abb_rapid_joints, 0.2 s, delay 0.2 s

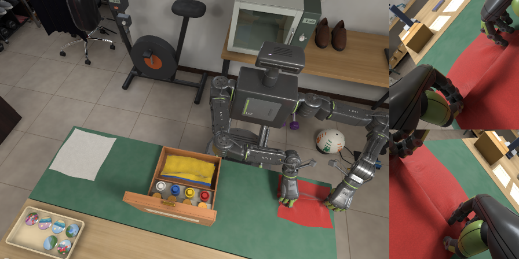R joints 87 -10 -89 84 55 -82 75, 431 198 776, -5 -3 -100, 93 36 -6, 30, tips 15 28 124, 21 65 125, 4 82 124, -13 58 122, -28 62 109. L joints 89 90 -88 116 86 -53 8, 431 372 798, 2 -2 -100, -94 34 -3, 0, tips 18 -38 122, 22 -50 125, 7 -46 125, -13 -47 121, -28 -49 109. Torso joints 227. Base. Camera 862 -153 1864, -53 -12 -84, -24 97 1
T_ROB_R: MoveAbsJ [87.4,-9.9,-89.0,84.0,54.8,-81.7,74.7], vmax, fine, tool0;
T_ROB_R: g_MoveTo 30.5;
T_ROB_R: Set_thumb [15.4,27.8,124.3];
T_ROB_R: Set_index [21.2,65.1,125.1];
T_ROB_R: Set_middle [4.0,81.5,124.2];
T_ROB_R: Set_ring [-12.6,58.3,121.6];
T_ROB_R: Set_little [-28.0,62.0,109.5];
T_ROB_L: MoveAbsJ [89.0,89.6,-87.9,116.2,85.8,-52.7,8.1], vmax, fine, tool0;
T_ROB_L: g_MoveTo 0.0;
T_ROB_L: Set_thumb [17.9,-37.9,121.8];
T_ROB_L: Set_index [21.5,-50.1,124.5];
T_ROB_L: Set_middle [7.2,-45.9,124.8];
T_ROB_L: Set_ring [-12.6,-46.8,121.3];
T_ROB_L: Set_little [-28.0,-49.2,109.1];
Set_torso [227.3];
Set_base [0.0,0.0,0.0];

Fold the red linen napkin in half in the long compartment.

T_ROB_R: MoveAbsJ [87.0,-9.2,-90.8,86.5,49.5,-80.2,77.9], vmax, fine, tool0;
T_ROB_R: g_MoveTo 14.5;
T_ROB_R: Set_thumb [15.4,33.1,124.3];
T_ROB_R: Set_index [21.1,58.0,126.0];
T_ROB_R: Set_middle [4.0,85.0,124.9];
T_ROB_R: Set_ring [-12.6,50.2,121.7];
T_ROB_R: Set_little [-27.2,52.2,109.5];
T_ROB_L: MoveAbsJ [89.0,89.6,-87.9,116.1,85.9,-52.6,8.1], vmax, fine, tool0;
T_ROB_L: Set_thumb [18.4,-61.0,111.4];
T_ROB_L: Set_index [19.4,-35.5,116.9];
T_ROB_L: Set_middle [4.7,-38.0,119.8];
T_ROB_L: Set_ring [-12.5,-46.4,121.2];
T_ROB_L: Set_little [-27.9,-49.2,109.1];
Set_base [0.0,0.1,0.0];
